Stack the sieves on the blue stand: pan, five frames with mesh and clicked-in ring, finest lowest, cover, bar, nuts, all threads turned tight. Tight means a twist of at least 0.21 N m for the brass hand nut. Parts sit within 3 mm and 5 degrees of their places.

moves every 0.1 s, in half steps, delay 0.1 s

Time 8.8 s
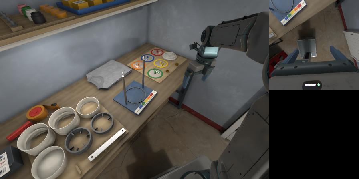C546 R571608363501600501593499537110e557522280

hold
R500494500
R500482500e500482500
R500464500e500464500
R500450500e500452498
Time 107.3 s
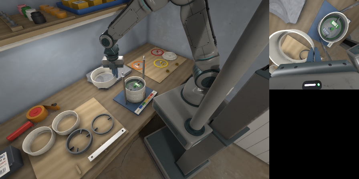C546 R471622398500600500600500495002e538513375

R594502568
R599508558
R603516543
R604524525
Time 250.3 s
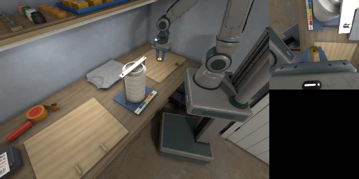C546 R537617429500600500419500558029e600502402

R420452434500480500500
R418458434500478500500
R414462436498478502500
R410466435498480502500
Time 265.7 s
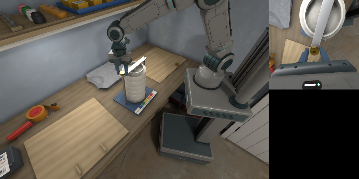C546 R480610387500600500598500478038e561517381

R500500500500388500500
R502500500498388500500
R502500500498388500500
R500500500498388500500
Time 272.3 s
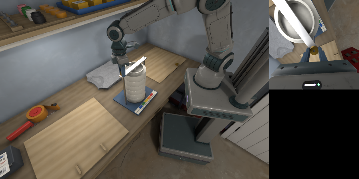C546 R480610387500600500541500409038e561519374

hold
R500500498500484500500
R500500498500444500500
R500500500500408500500
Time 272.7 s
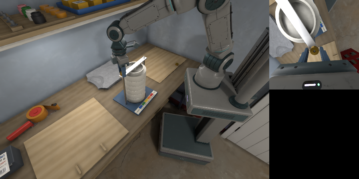C546 R480610387500600500548500412038e561519375

R500500502498390500500
R500500500498388500500
R500500500498388502500
R500498500500388502500
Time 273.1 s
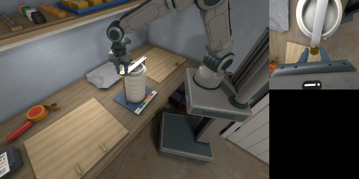C546 R480610387500600500595500469038e561518380

R502498500500388500500
R502500500500388500500
R500500500498388500500
R500500500498388500500
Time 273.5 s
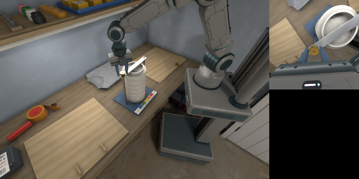C546 R480610387500600500589500545038e561516385

R500498500498388500500
R500500500500388500500
R500498500500388500500
R500500500498388500500
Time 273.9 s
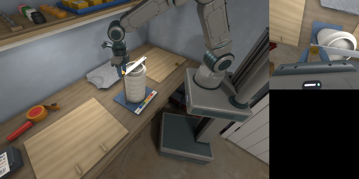C546 R480610387500600500531500595038e561516390

R500500500498388500500
R500500502498388502500e500500516
R500500500498388502500
R502498500500386500500
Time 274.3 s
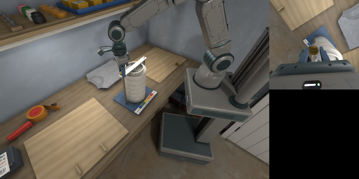C546 R480610387500600500455500589038e560516394

R502500500500386500500
R500500500500388500500
R500500500498388500500
R500498500498388500500
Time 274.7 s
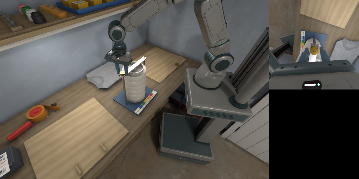C546 R480610387500600500405500531038e560516398

R500500502498388502500
R500500500498388502500
R500500500500388500500
R500500500500388500500
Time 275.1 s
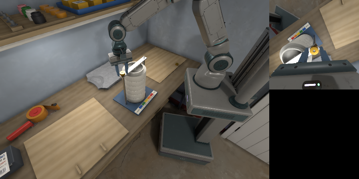C546 R480610387500600500411500455038e559517403

R500500500498388500500
R500500500498404500500
R500498500500444502500
hold
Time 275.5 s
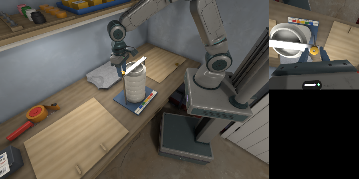C546 R480610387500600500462500408038e558518409

hold
R500500500500502500462
hold
hold
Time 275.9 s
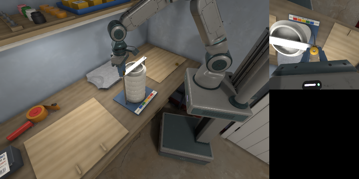C546 R480610387500600500464500407028e559518409

hold
R500500500500516500500
R500502500500556498500
R500502500500592498500
R500502500500610500500
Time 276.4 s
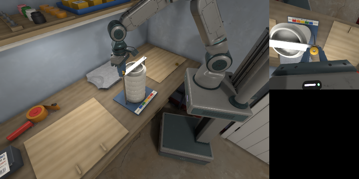C546 R480610387500600500450500413028e559518408

R500502500502614500500
R500502500502612498500
R500502500502612498500
R500502500500612498500
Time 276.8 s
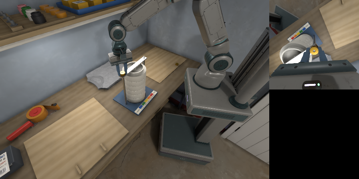C546 R480610387500600500404500473028e560517403

R500502500500612500500
R500502500500612500500
R500502500502612498500
R500502500502612498500
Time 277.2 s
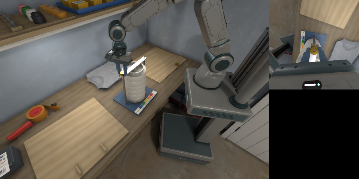C546 R480610387499600500413500549028e560516398

R500502500500612498500
R500502500500612500500
R500502500500614500500
R500502500502614500500
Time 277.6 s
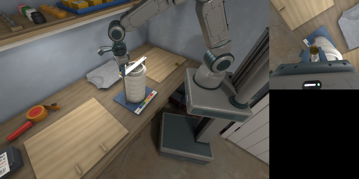C546 R480610387500600500472500596028e560516394

R500502500502612500500
R500502500500612498500
R500502500500612498500
R500502500500612500500e500502470
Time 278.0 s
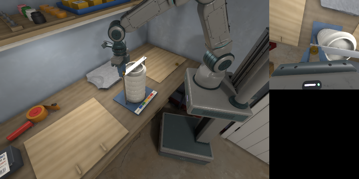C546 R480610387500600500549500587028e561516389

R500502500502612500500
R500502500502612498500
R500502500502612498500
R500502500502612498500
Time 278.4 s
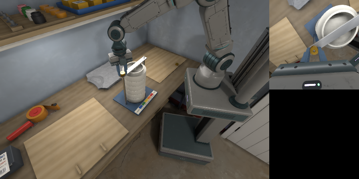C546 R480610387500600500596501527027e561516384

R500502500502612498500
R500502500500612498500
R500502500500612498500
R500502500501612496500
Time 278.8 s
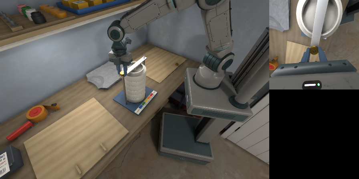C546 R480610387499600500587501451027e561517379

R500502500501596496500
R500502500500556498500
R500502500500520498500
hold
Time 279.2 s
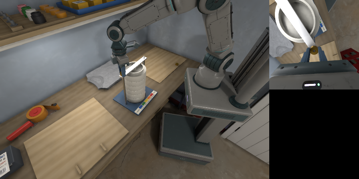C546 R480610387500600500542500409027e561519374

hold
R500502500500498500511
hold
hold
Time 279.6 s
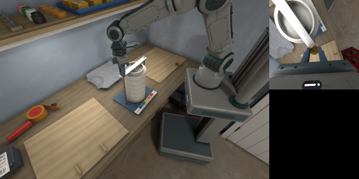C546 R480610387500600500540500409032e561519374

hold
R500498502500484500500
R500498500500444500500
R500498500500408500500
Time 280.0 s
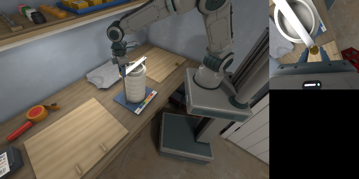C546 R480610387500600500544500410038e561519374

R500500500498390500500
R500500502498388500500
R500500500498388500500
R500498500500388502500
